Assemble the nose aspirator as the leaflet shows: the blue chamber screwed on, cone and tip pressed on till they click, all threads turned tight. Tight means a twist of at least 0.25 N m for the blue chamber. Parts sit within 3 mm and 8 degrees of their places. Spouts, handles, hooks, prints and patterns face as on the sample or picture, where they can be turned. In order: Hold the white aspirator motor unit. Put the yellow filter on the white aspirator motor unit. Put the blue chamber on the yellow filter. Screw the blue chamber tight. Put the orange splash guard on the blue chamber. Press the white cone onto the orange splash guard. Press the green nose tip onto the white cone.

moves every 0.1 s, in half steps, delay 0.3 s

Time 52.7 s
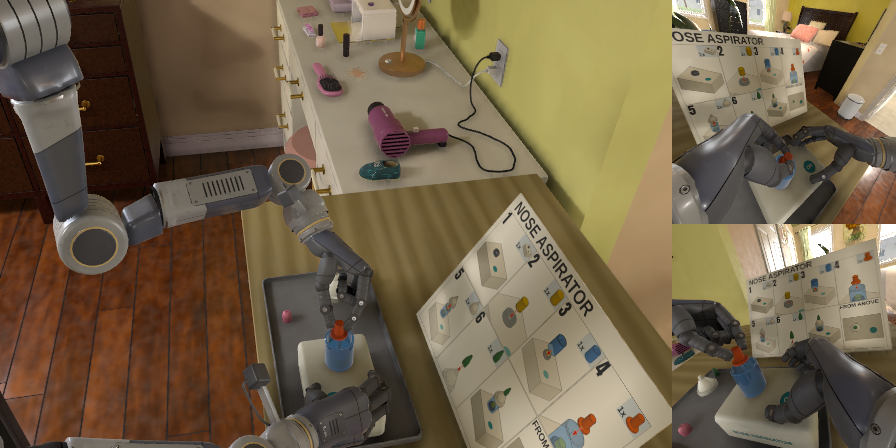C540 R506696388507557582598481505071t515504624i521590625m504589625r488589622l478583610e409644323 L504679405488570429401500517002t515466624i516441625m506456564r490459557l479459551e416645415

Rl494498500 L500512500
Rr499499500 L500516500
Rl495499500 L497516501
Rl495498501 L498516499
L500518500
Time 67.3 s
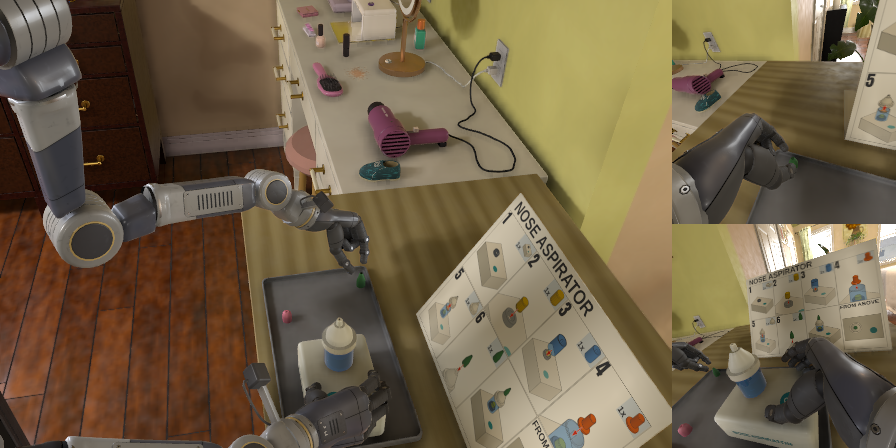C540 R506696388507557582598481505071t515504624i521590625m504589625r487589622l478582609e410644323 L514704462535588468432500427010t515471624i515436625m506456574r490460566l479461559e413646419

Rr499500500 L498506499
Lt500495500i500504500
L500500500t500495500i500504500
Lt500495500i500504500
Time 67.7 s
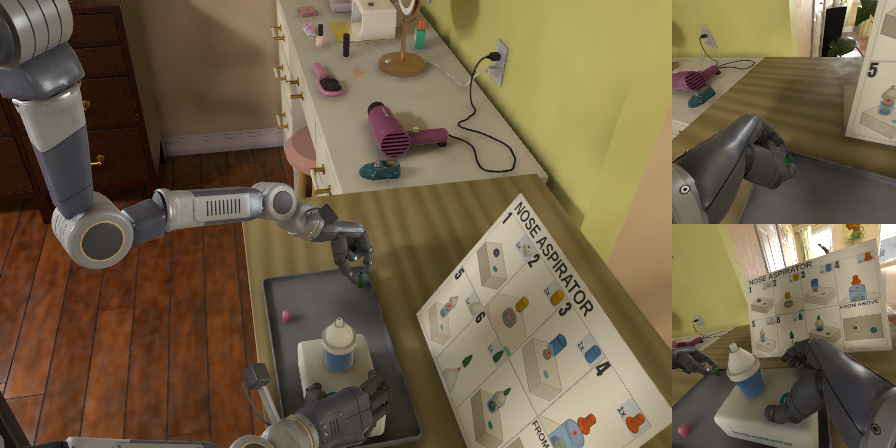C540 R506696388507557582598481505071t515504624i521590625m504589625r487589622l478582609e409644323 L515709461535588468432500427009t515470624i515436625m506456574r490460566l479461559e415646418

L498500499t500495500i500504500
Rr499500500 Lt500499500i500501500
Lt501495498i501506498r500500499l500500499
Lt501490496i502511496m500500497r500500497l500500497
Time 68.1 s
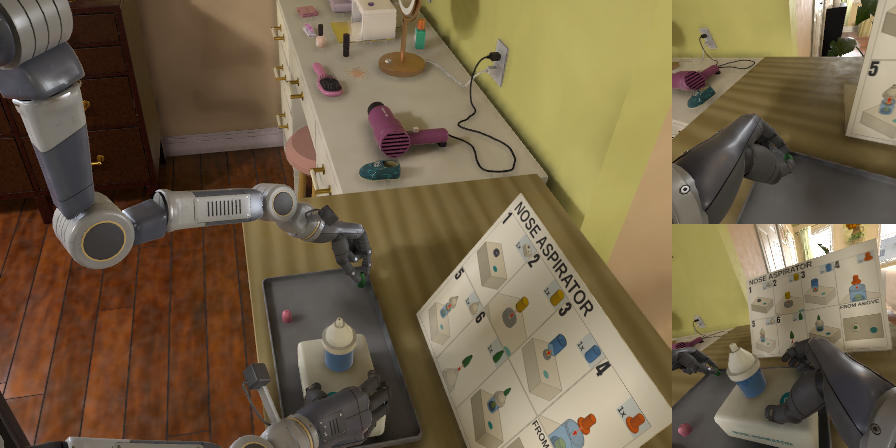C540 R506696388507557582598481505071t515504624i521590625m504589625r487590622l478582609e409644323 L515709461535588468432500427001t515464625i516440625m506456574r490460566l479461559e416645418

Lt501486495i502514495
L498500499m500500497r500500497l501500497
Rr499501500 Lm500500497r500500497l501499498
Lt501486495m500500497l501499498
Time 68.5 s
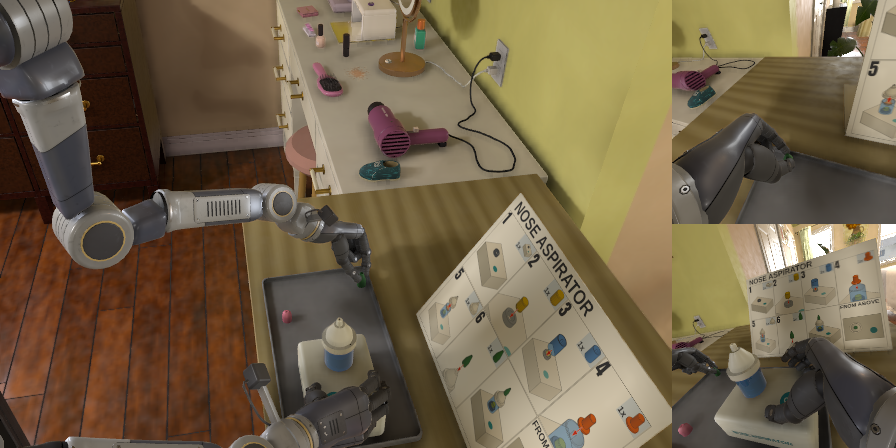C540 R506696388507557582598481505071t515504624i521590625m504589625r487590622l478582609e410644323 L515709461535588468432500427000t515463624i516442625m506456573r490460565l479461558e416646418

Lm500500497r500500497l500500498
Lm500500497r500500497l500500498
L496490498500502500500
L496472494500504500500m500500497r500499497l500499498
L496452478500508500500
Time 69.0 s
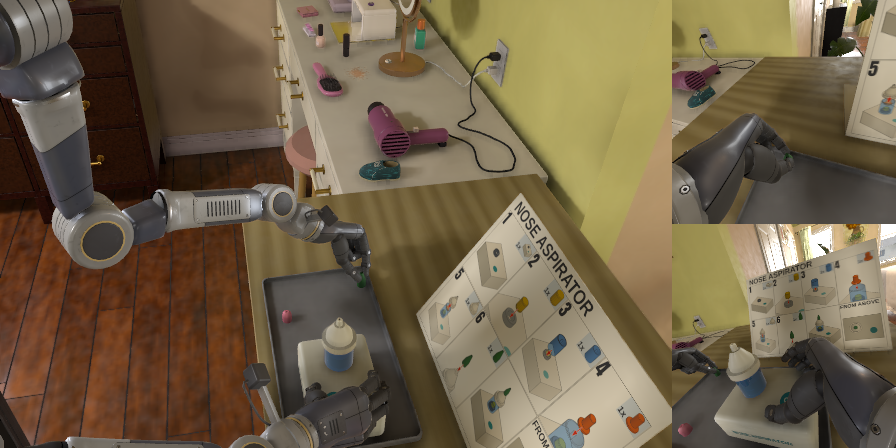C540 R506696388507557582598481505071t515504624i521590625m504589625r487590622l478582609e409644323 L515709461535588468432500427000t515462624i516442625m506456568r491460561l479460555e416646418

L491440453500514500500
L488434435500520500500t502487495m500500497r499499499l500499499
L487434428500522500500
L486436426500522500500
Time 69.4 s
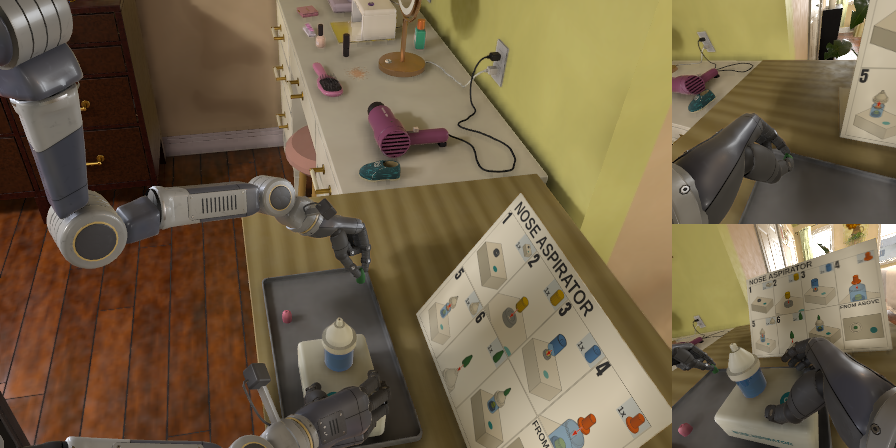C540 R506696388507557582598481505071t515504624i521590625m504589625r487590622l478582609e409644323 L514704459533588467430500429000t515462624i516442625m506455565r491459557l479459552e412646419

L486438423498522499500r500499499
Rl496494502 L484440422498524499500
L484442422500524500500
Rr499501500 L485442420500522500500
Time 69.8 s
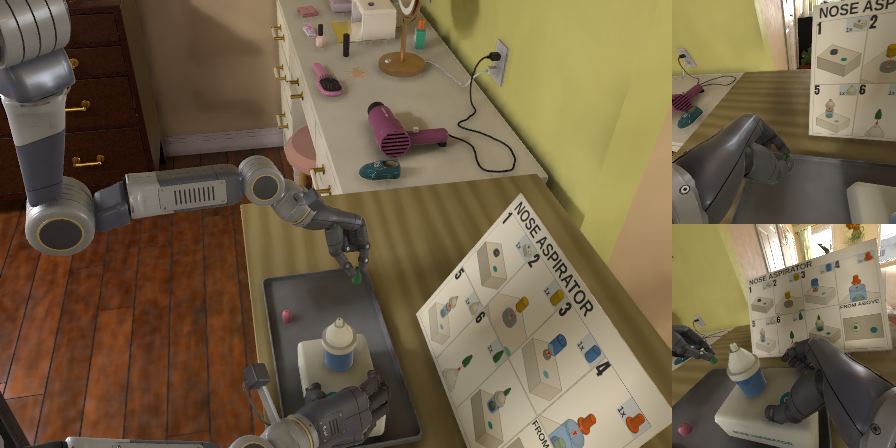C540 R506696388507557582598481505071t515504624i521590625m504589625r487590622l478583609e410644323 L511689444528589463420500441000t515462624i516442625m506455563r490458557l478458551e400646427

Rl495494501 L486444418497522501500
L486448417499522502500
Rl495495501 L486452417500522500500
L485470427500520500500
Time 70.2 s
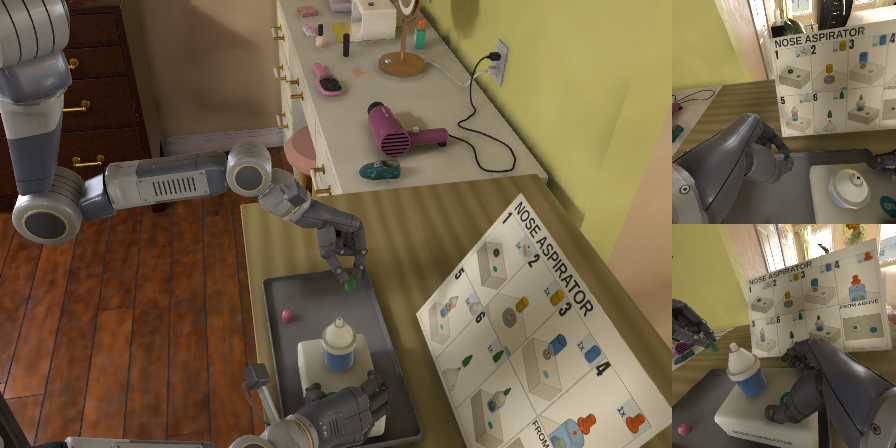C540 R506696388507557582598481505071t515504624i521590625m504589625r487590622l479582610e409644323 L508676426521588459411501455000t515462624i516442625m506455562r490458556l478458551e396646432

Rl495496501 L489496447500514500500
L493508470498508499500
L497508489498504499500
L498502499
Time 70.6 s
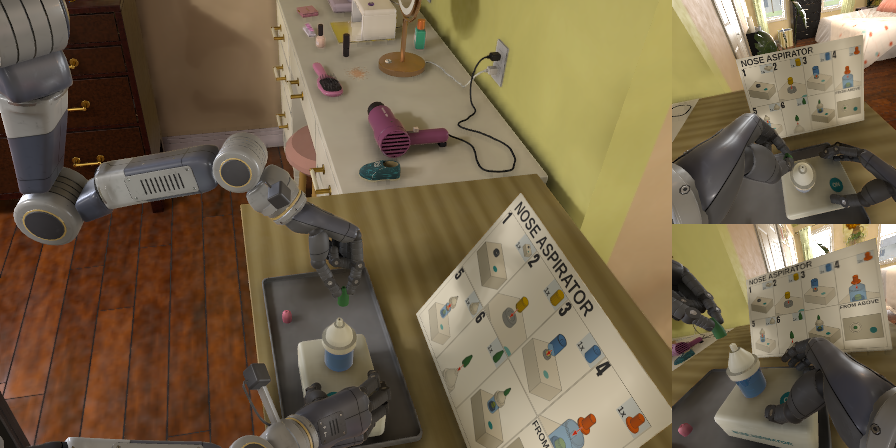C540 R506696388507557582598481505071t515504624i521590625m504589625r487590622l479582610e410644323 L505667409514589456405500470000t515462624i516442625m506455562r490458556l478458551e398646432

hold
hold
hold
Rr500501500
